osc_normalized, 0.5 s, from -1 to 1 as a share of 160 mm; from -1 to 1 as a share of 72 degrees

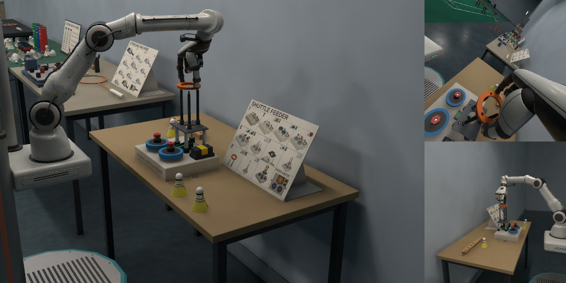R 619 -109 348, 0 0 -100, -1 100 0, 62, tips 21 10 177, 21 123 178, 9 64 89, -15 61 80, -32 60 72. Base. Camera -409 -1990 875, 49 80 -35, 86 -52 0

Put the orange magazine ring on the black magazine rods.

[0.008, -0.002, -0.083, -0.007, 0.001, -0.005, 0.31, 0.000, 0.000, 0.000, 0.000, 0.000, 0.000, 0.000, 0.000, 0.000, 0.000, 0.000, 0.000, 0.000, 0.000, 0.000, 0.000, 0.000, 0.000]
